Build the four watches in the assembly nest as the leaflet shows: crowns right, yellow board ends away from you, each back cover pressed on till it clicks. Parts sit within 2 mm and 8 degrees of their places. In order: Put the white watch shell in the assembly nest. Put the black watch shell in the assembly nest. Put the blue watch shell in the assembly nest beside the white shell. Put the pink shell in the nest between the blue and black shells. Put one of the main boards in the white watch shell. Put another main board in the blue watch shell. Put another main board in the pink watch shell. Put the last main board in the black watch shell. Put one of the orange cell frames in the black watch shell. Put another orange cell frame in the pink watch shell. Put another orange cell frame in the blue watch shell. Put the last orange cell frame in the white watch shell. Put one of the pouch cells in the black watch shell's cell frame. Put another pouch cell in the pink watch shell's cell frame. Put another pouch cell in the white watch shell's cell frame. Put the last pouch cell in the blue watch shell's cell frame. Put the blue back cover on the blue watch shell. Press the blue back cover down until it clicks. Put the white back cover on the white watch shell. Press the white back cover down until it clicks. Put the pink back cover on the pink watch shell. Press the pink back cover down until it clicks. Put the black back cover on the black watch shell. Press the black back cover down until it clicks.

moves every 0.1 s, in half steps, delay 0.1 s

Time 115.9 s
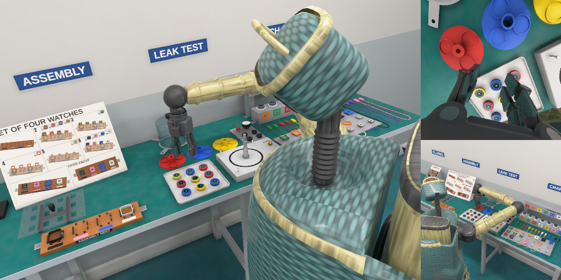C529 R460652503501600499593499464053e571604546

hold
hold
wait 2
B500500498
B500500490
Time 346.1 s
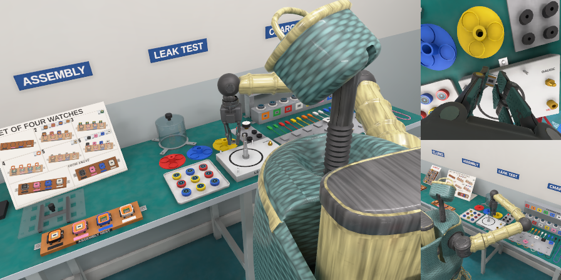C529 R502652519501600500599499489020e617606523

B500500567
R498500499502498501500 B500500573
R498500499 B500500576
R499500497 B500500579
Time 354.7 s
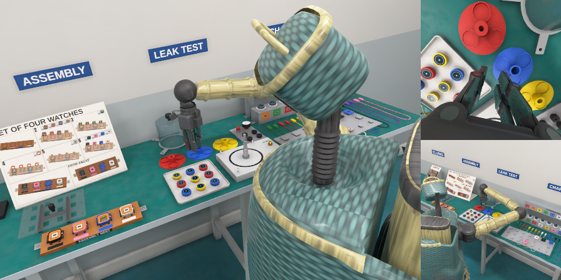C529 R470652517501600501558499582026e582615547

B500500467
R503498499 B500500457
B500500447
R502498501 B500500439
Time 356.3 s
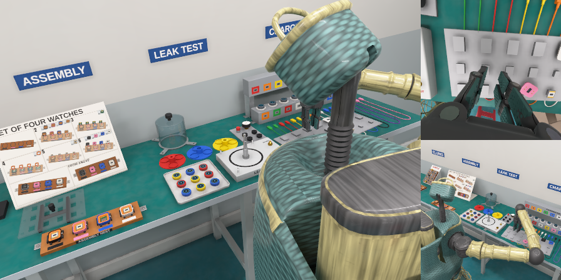C529 R596652534500600500598500522026e700615480

R496500500 B500500476
B500500488
R495500502
hold
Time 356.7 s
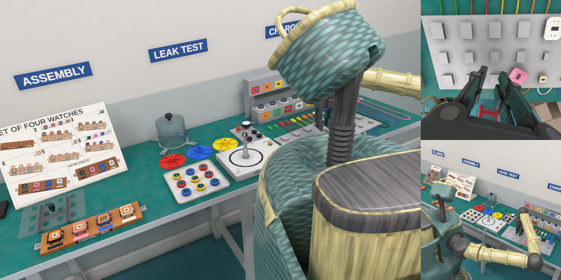C529 R603652532500600500598500518026e705615474

R498498499
hold
hold
R502500501
R517500506500496500500
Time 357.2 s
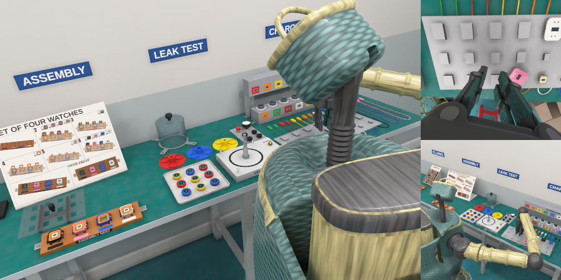C529 R603652532501600500598499518026e705615474

R536502512500490500500
R563506521500484500500
R582512528500480500500
R590518529500478500500
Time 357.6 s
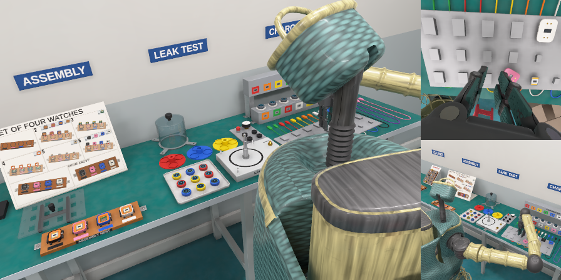C529 R615653536500600500596500528026e710616467

R590522529501476498500e536520455
R582524528501478498500
R573524524501482498500
R550518516501488498500
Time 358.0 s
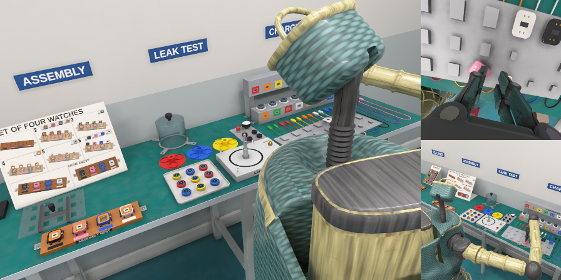C529 R632658542500600500591500542026e717620459

R529510509501494498500
R512504503
hold
hold
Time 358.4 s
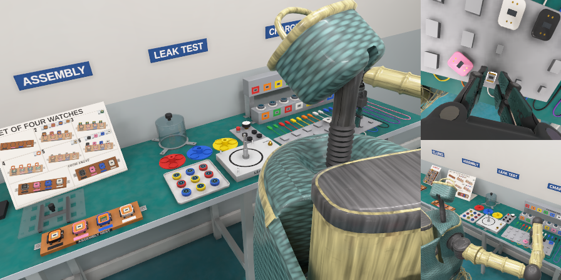C529 R638660543501600500589499546026e718620457

R497498501500498500500
hold
hold
hold
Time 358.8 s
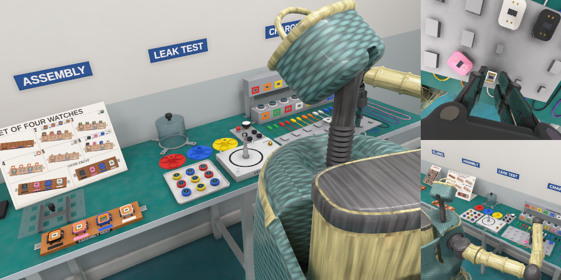C529 R637660544501600500588499547026e718620457

hold
R499500497
hold
R501500498
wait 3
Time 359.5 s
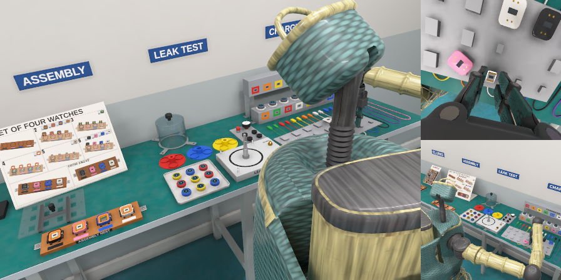C529 R638660543501600500588499547026e718620457

R498506499
R499512502
R499514502
R497512501
R498508499
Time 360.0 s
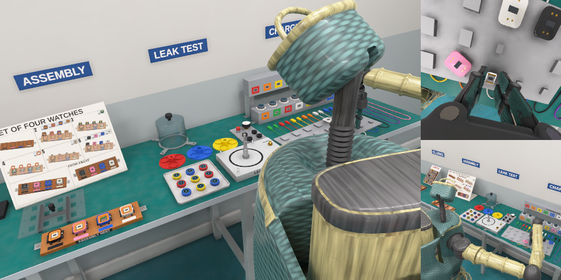C529 R638663544501600500588499547026e718621457

hold
hold
R498500499500502500491
hold
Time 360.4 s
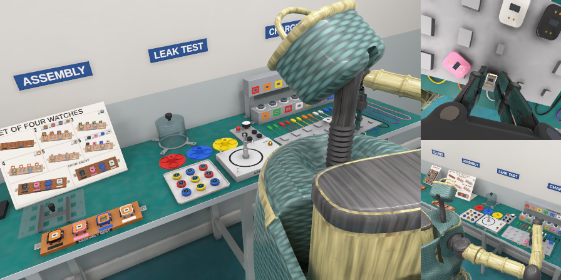C529 R638663544501600500588499547025e718621457

hold
hold
R500500500500498500496
hold
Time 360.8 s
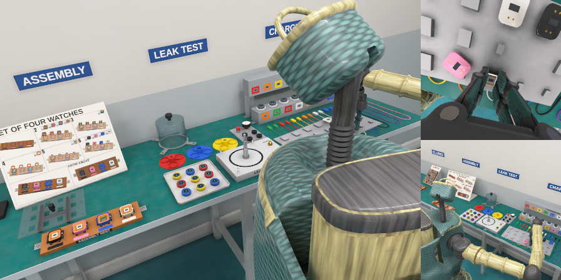C529 R638663544501600500589499546020e718621457

hold
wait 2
R490488498500502500500
R477476497500504500500
R455476493500506500500
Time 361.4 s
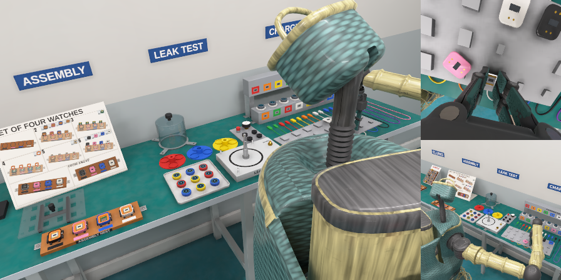C529 R636662543500600500589500546020e717620458

R430482491500510500500e474496539
R401484486500516500500e459496556
R378484483500518500500e447490569
R368482481500520500500e439484573
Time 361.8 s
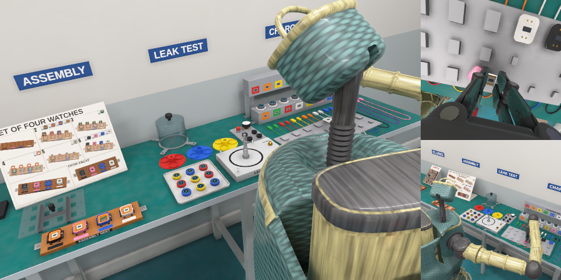C529 R616658541501600500593499536020e709618469

R364482481500520500500e431482576
R363484483500520500500e420486580
R359486483499520502500
R360488481501522503500
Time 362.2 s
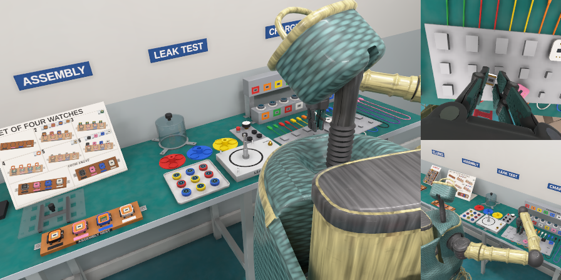C529 R590654538502600500597498523020e692614487

R360486479501522503500e403480570
R360490479499522502500e395486569
R361494482500520500500e390486565
R361496482502520501500e386486559
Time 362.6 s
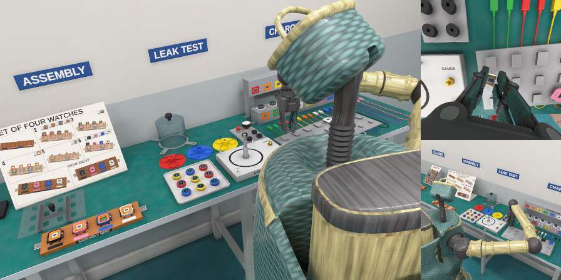C529 R559652534501600500600499506020e669610502

R362496480501520503500
R366498482499520502500
R374498483500520500500e385486536
R389500483502518501500e400494528
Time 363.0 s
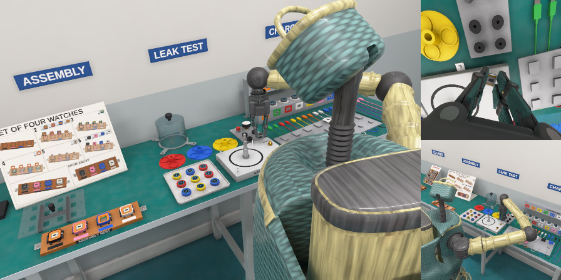C529 R530652530502600499600498491020e643607512

R411502489501514503500
R442500494501508503500
R467500496502504501500
R486500498
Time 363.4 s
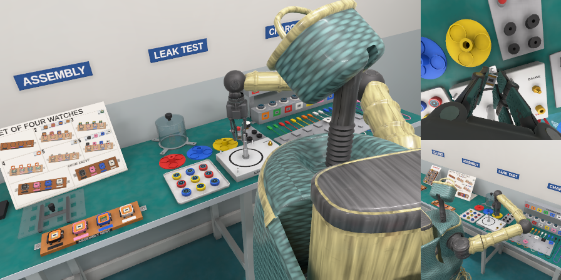C529 R513652528502600500598498482020e630605515

R496500500499502502500
hold
R502500501500500500500
hold
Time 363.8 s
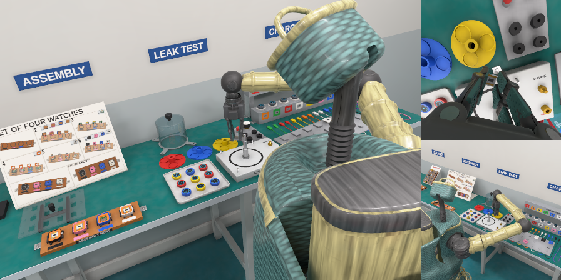C529 R512652528501600500598499481020e630606515

hold
R502500501
hold
R503500499
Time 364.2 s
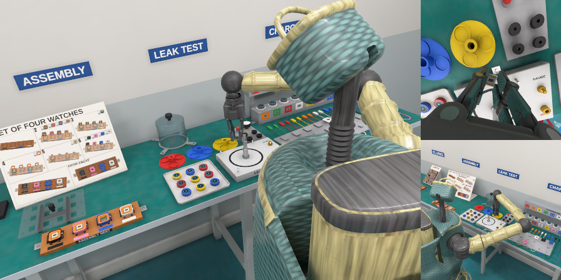C529 R512652528501600500598499481020e630605515

hold
R500500500
hold
B500500502
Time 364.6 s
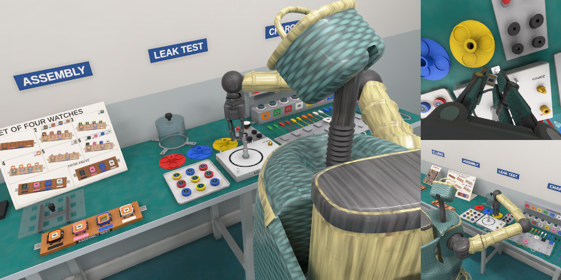C529 R512652528501600500598499481020e630606515

B500500510
B500500522
R496500498 B500500534
B500500544
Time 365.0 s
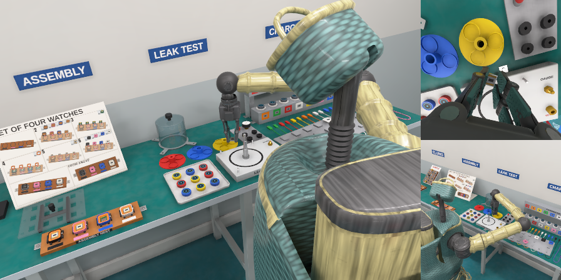C529 R502652525501600500599499487020e621606519

R496500498 B500500553
B500500561
B500500568
R498500499 B500500574
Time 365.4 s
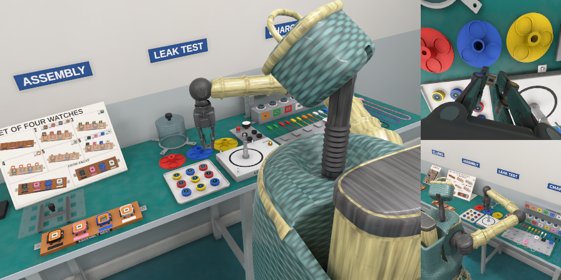C529 R474652513501600500600499505020e591606528

B500500577
B500500578
B500500578
B500500577
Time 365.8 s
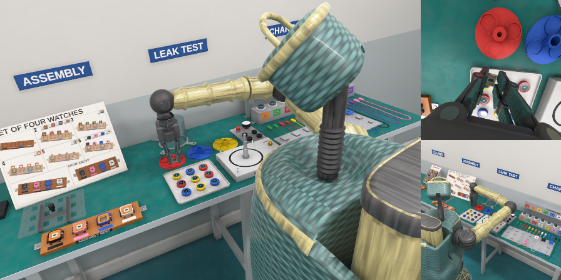C529 R441652489501600500596499528020e551605532

B500500573
B500500566
B500500559
B500500551
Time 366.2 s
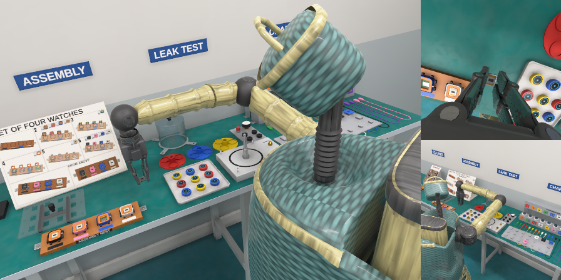C529 R418652464501600501588499547020e517605528

B500500542
R502498501 B500500531
B500500519
R501498503
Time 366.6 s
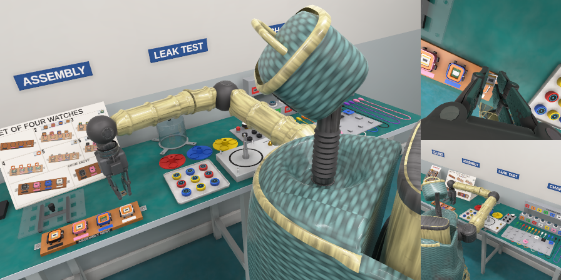C529 R408652449501600501583499556020e501605523

R503500503
hold
hold
hold
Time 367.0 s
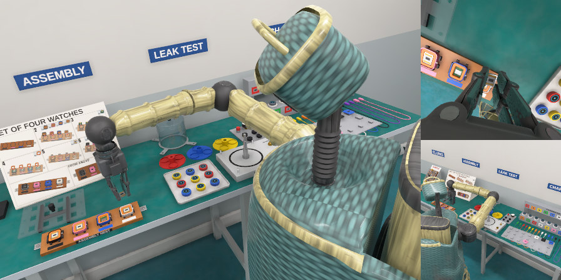C529 R409652450501600501583499556020e501605523

R485506480500506500500
R466512459500514500500
R449526438500522500500
R441534430500524500500
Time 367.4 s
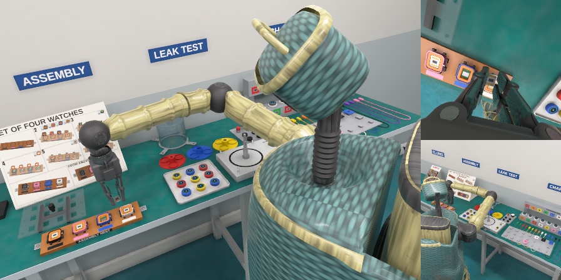C529 R400656440502600501589498545020e493605518

R456530447500518500500e447514457
R473520468499512502500e471512476
R490508487e492508494
hold
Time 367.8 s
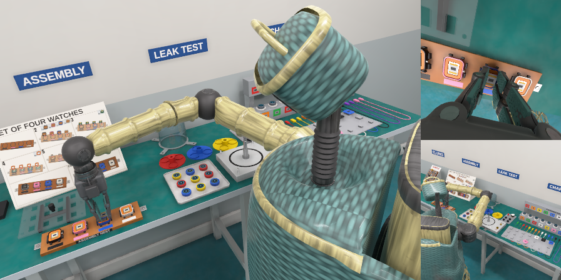C529 R395660434501600500592499538020e486608511

R499498497
hold
hold
R500500500
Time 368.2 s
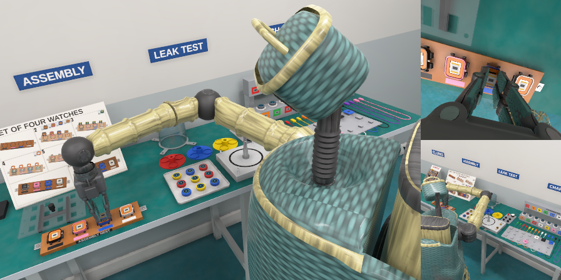C529 R395659434501600500592499539020e486608511

R499502502
R499504502
R498506499
R499506497
hold
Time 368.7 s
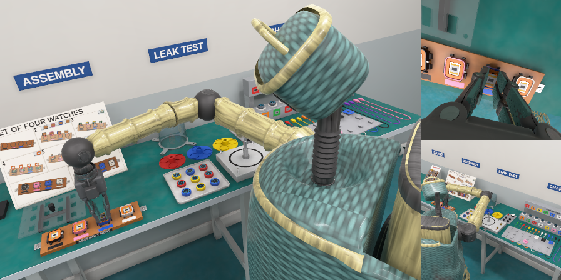C529 R395661434501600500592499539020e485608511

R500500500
hold
R500500500
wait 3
R499500497
hold
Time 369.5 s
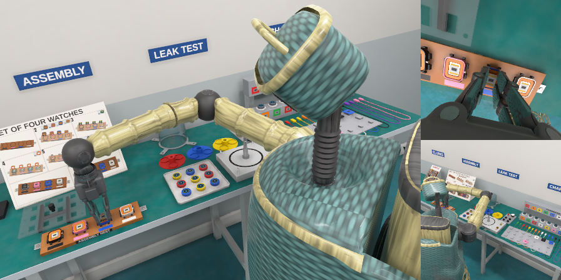C529 R395661434501600500592499539020e485608511

hold
hold
R500498500502500501510
R500500500502500501506
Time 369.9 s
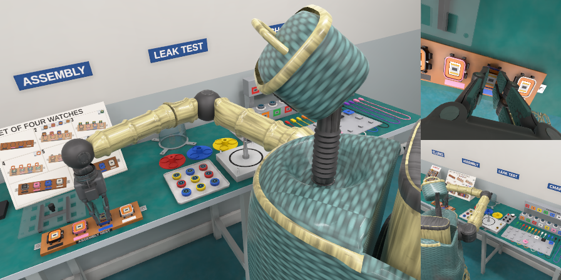C529 R395661434501600501592499539020e485608511

R501500498
hold
hold
hold
R503486503
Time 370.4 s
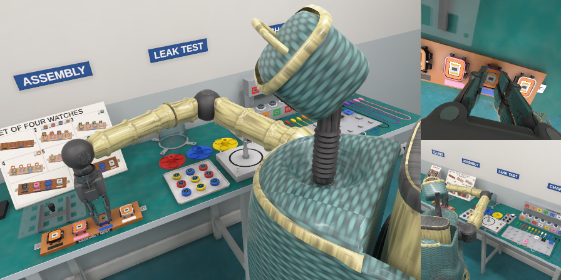C529 R395661434501600501592499539026e485608511

R510476513500502500500
R525476533500506500500
R540480553500508500527
R552476569498510499500e566496554
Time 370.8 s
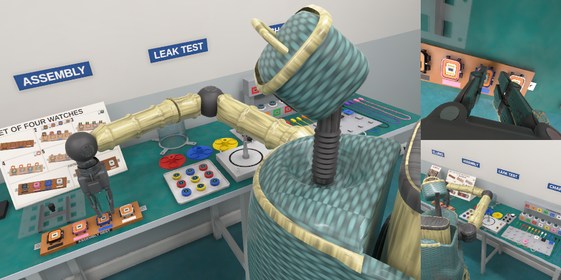C529 R400656441500600501594499535026e492605516

R560472577499512497500e572494554
R564482583501512498500e578496555
R565492586500512500500e585502555
R567496589500514500500e590506553
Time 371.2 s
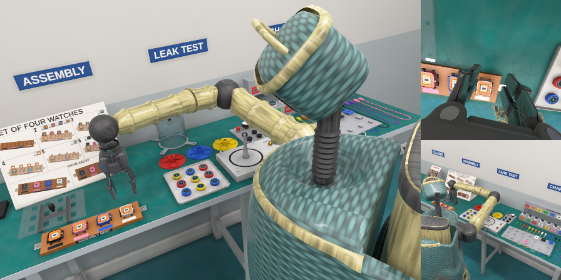C529 R413652458500600500596499527053e509605528

R566494588501514498500e592506550
R565494586501512498500
R564494588501512498500
R566498588501512498500
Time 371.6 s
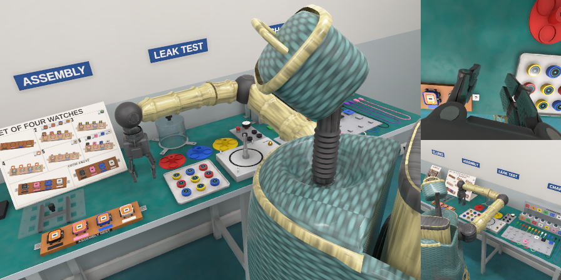C529 R428651477501600500599499517053e530606538

R563498585501512498500e591512532
R560502577501512498500
R552504569500512500500
R537502549500508500500
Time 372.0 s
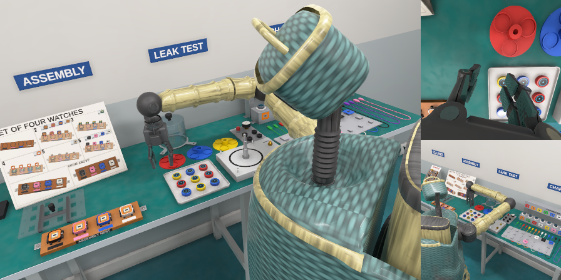C529 R441652494501600500600499508053e549608544

R520500529
R509500510501502498500
hold
R500500500
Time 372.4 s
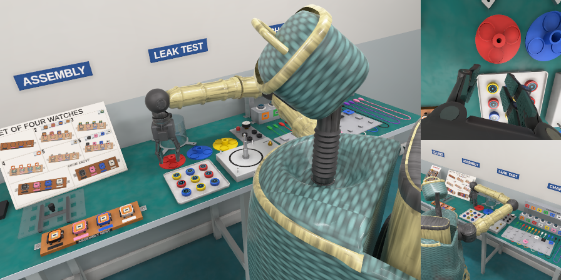C529 R444652498501600500600499506053e553608545

hold
hold
hold
B500500498
B500500490
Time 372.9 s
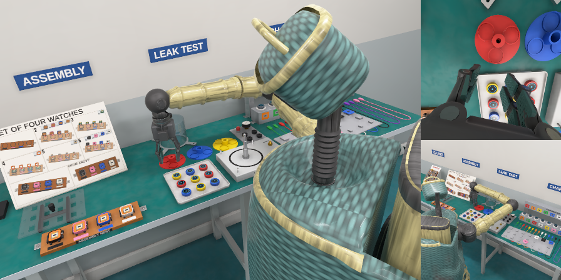C529 R444652498501600500600499506053e553608545

B500500478
B500500467
R502498501 B500500456
R502498501 B500500447
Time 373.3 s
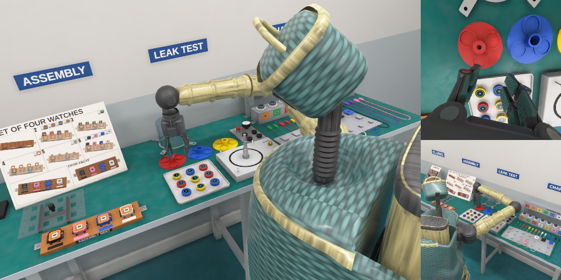C529 R457652508501600500600499497053e570608544

B500500438
R503500499 B500500431
R503500499 B500500427
B500500423
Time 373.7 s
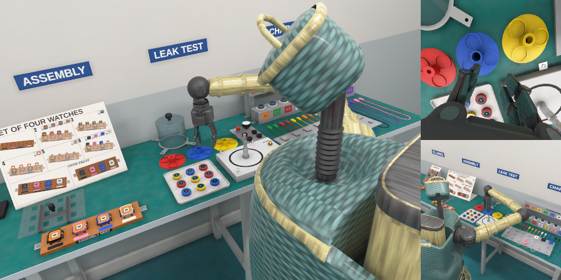C529 R489652525501600500597499477053e607608537

B500500421
B500500422
B500500424
B500500428
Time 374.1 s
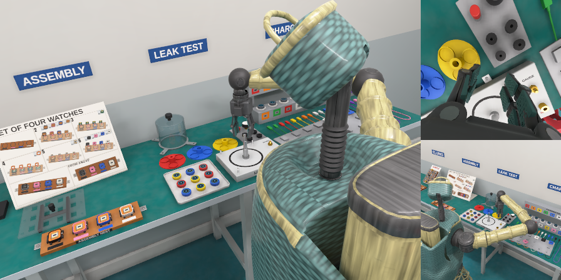C529 R529652536501600500589499455053e646608520

B500500433
B500500440
B500500449
B500500459
